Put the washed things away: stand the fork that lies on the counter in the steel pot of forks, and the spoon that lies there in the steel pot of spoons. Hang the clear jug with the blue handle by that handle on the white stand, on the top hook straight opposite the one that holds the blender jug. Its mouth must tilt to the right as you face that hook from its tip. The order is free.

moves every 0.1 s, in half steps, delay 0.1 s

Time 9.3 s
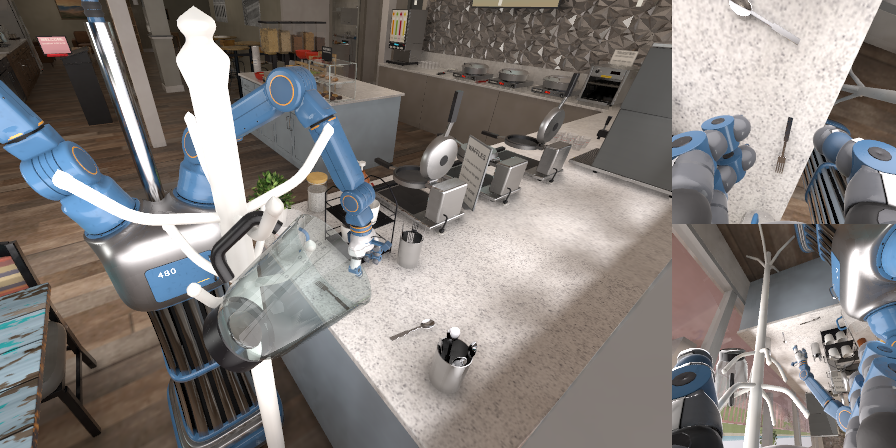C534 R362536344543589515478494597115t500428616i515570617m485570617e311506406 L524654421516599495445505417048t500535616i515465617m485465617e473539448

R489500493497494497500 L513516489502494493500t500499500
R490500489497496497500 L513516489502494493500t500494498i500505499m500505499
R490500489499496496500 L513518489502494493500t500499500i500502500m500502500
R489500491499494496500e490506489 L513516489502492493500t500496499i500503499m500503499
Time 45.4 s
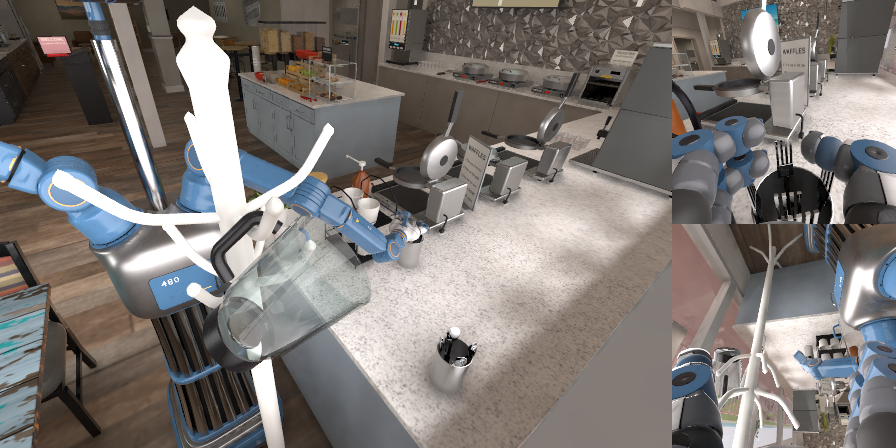C534 R356545339547587517467500595115t500428616i515570617m485570617e288536382 L572658488556500583583499444027t500525608i515476610m485476609e482609440

hold
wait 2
R500496500 L500496500
R500484500e501484502 L501484502e499488498
R499466503e499468503 L501468502e499472498
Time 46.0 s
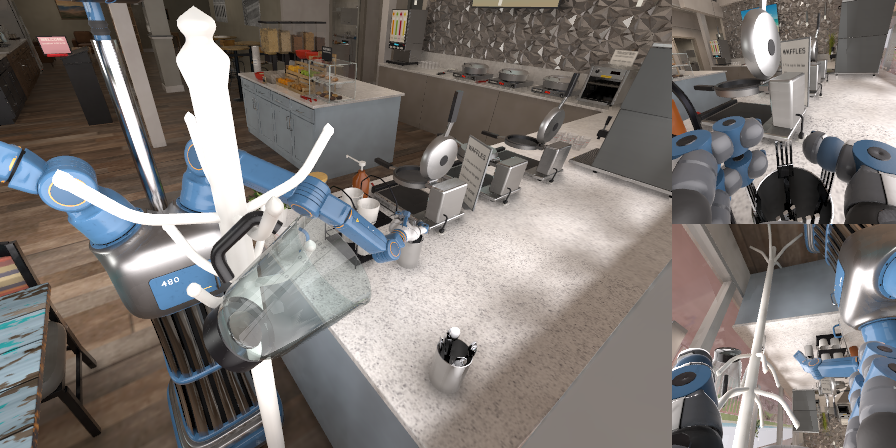C534 R356544339547587517467500595115t500428616i515570617m485570617e289536382 L572658488556500583583500444028t500526608i515475610m485475609e482609440

R499454503e500458500 L500454500e499456496
R498450501e504456499 L498448501e501450496
R500454500e502456499 L498452501e501452497
R500456500e500458500 L500458500e500456500
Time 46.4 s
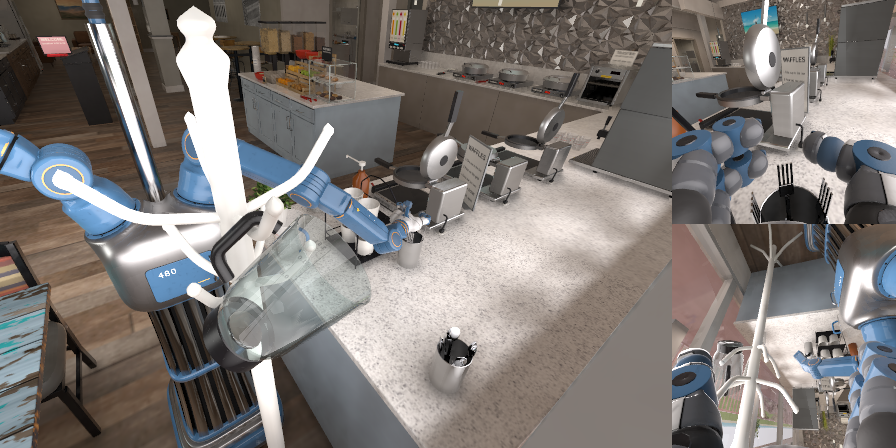C534 R356534339547587516467500595115t500428616i515570617m485570617e289528382 L572647488556500583583499444028t500526608i515475610m485475609e482600439

R500458500e500458500 L500460500e500460500
R501460502e498460501 L498460501e500460500
R499468503e494462502 L498466501e499468504
R498482501e492476503 L501482502e500484506
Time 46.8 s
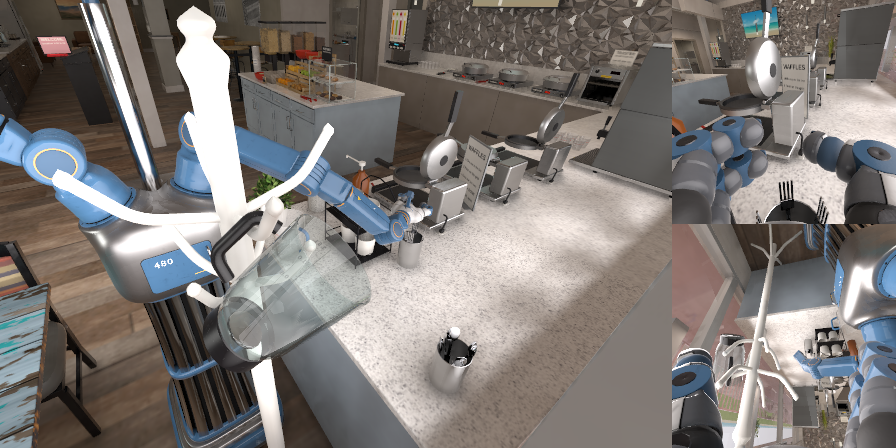C534 R356525339547587517467500595115t500428616i515570617m485570617e289518382 L572638487556500583583499444028t500526608i515475610m485475609e482590439

hold
R500500500
L500498500
hold
